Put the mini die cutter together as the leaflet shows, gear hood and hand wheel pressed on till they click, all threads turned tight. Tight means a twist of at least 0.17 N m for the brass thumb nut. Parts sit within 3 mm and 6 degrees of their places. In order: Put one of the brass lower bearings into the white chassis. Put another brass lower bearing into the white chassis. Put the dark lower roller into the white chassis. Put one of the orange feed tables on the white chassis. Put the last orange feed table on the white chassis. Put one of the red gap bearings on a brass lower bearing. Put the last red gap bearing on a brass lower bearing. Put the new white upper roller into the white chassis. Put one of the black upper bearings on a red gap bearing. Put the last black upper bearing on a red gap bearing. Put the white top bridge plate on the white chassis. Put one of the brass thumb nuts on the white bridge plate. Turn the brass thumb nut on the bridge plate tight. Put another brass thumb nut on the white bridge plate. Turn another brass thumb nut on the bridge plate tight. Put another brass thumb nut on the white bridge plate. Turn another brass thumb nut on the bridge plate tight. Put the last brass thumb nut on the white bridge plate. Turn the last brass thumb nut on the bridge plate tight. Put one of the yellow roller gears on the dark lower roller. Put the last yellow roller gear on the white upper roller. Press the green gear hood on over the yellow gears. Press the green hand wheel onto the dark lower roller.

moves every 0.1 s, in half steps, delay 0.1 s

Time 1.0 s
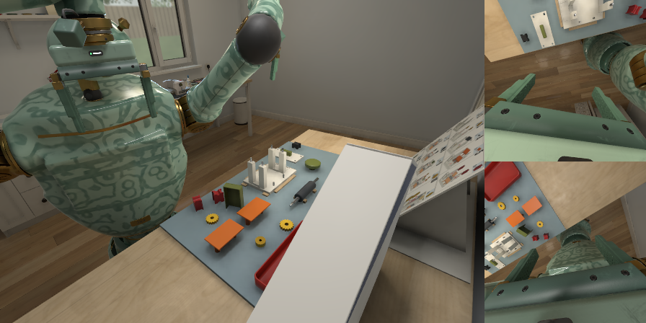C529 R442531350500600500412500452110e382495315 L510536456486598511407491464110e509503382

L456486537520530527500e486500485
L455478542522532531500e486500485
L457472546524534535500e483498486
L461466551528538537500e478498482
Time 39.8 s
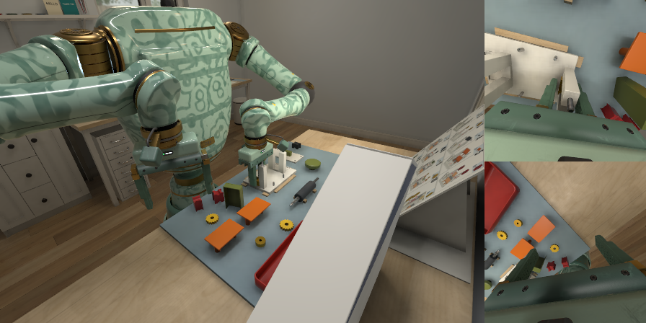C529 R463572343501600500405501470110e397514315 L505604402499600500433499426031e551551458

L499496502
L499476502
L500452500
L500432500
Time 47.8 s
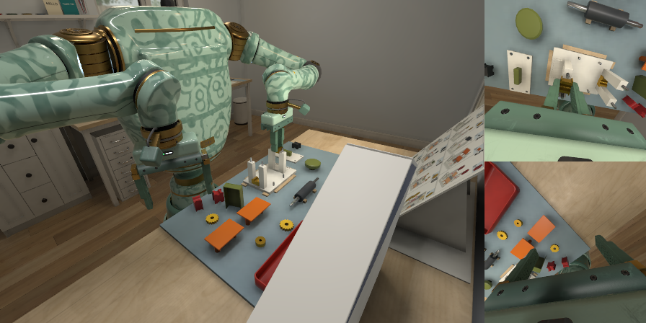C529 R463572343501600500405501470110e397514315 L524586422499600499433499426021e563537483

L499548502
L500548500
L500548500
L499546502
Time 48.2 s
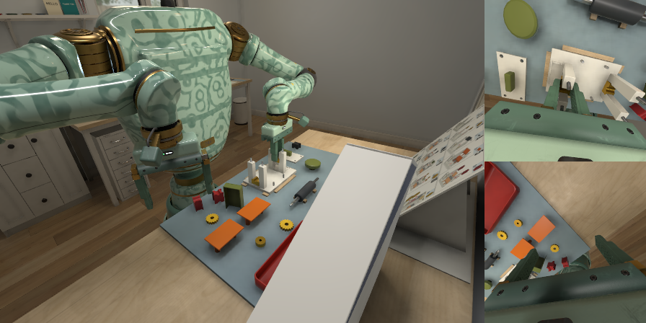C529 R463572343501600500405501470110e397514315 L524597422499600499433499426021e560544485

L499536502
L499526502
L498512499
hold
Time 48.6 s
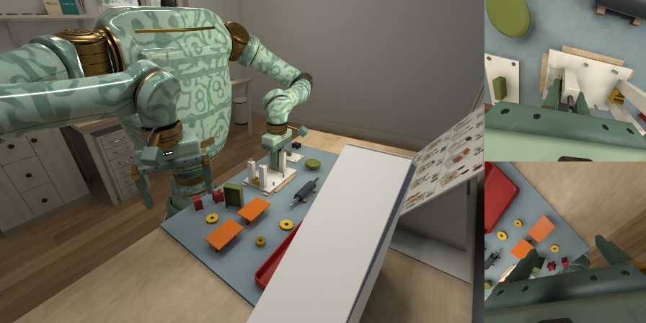C529 R463572343501600500405501470110e397514315 L523604422499600499433499426022e557548487

hold
hold
L500502500500500500510
hold
hold
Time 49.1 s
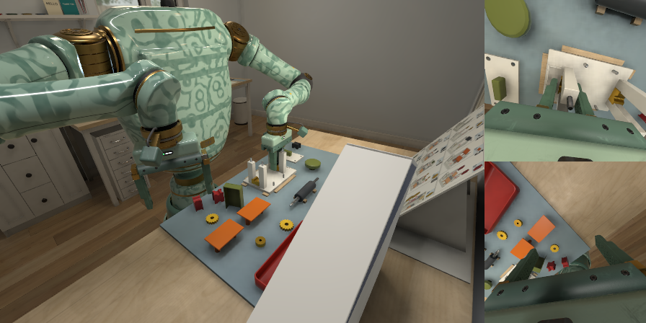C529 R463572343501600500405501470110e397514315 L523604422499600500433499426031e557548487

hold
L499484502
L500460500
L500438500
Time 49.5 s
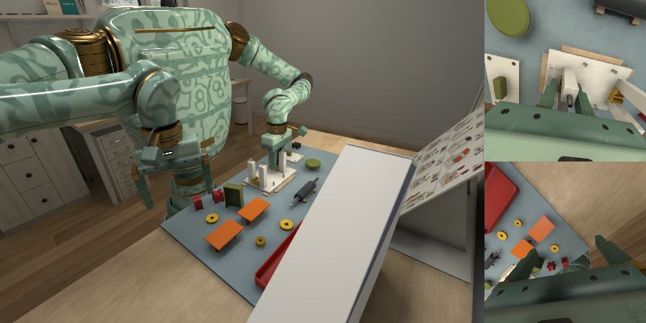C529 R463572343501600500405501470110e397514315 L523602422499600499433499426031e557548487

L500426500
L498420499500502500500
L501420496500506500500e522452479
L507436483500522500503e516466474
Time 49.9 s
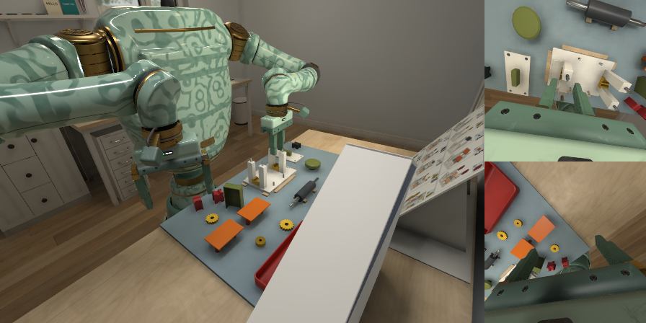C529 R463572343501600500405501470110e397514315 L523586422500600499432499427031e562539484

L517462466502546501500e506486467
L520484458502556501500
L517494466502546501500
L514502470500538500500
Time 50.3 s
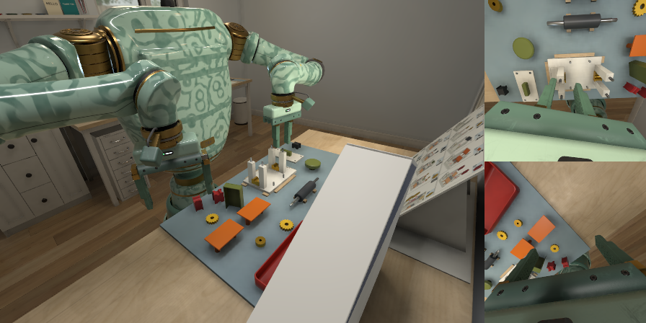C529 R463572343501600500405501470110e397514315 L527579415499600500413499451034e564535478

L514510470501540498500
L518520461501554498503e483530476
L526528450500568500500e475542470
L529534442500578500500e470548466
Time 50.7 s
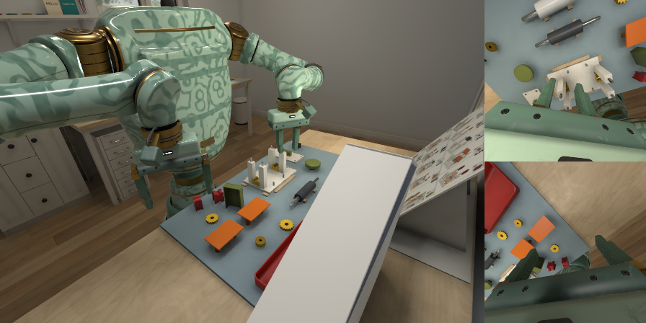C529 R463572343501600500405501470110e397514315 L530582408499600501401499483037e562538473

L531536439500582500500e466546461
L531536439500584497505e463544459
L529534439498582499500e461540458
L525538449498570499500e462536463
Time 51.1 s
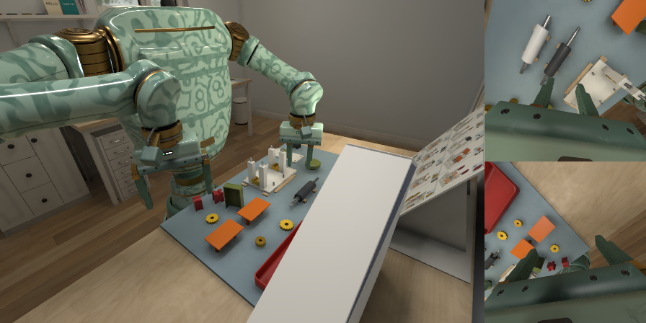C529 R463572343501600500405501470110e397514315 L537590395499600501409499541042e556547465

L517542466498550499500e466534476
L510534483500528497500e475526487
L505516493
L501504498
